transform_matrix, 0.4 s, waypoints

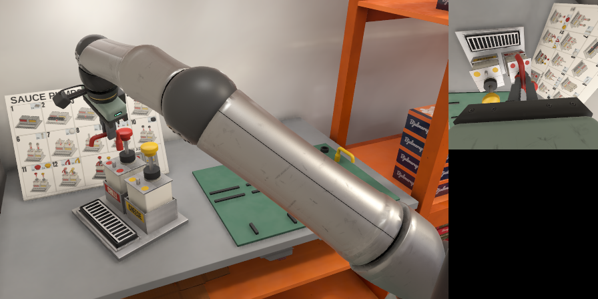R 697 330 1050, 38 -2 -92, 86 37 35, 10. Camera -176 382 1458, 81 -32 -48, -37 -93 -1
matrix: -0.332 0.862 0.384 0.697 0.930 0.368 -0.023 0.330 -0.161 0.349 -0.923 1.050; gripper: 0.010

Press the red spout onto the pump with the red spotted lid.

matrix: -0.290 0.877 0.384 0.724 0.945 0.326 -0.031 0.349 -0.152 0.354 -0.923 1.017; gripper: 0.000
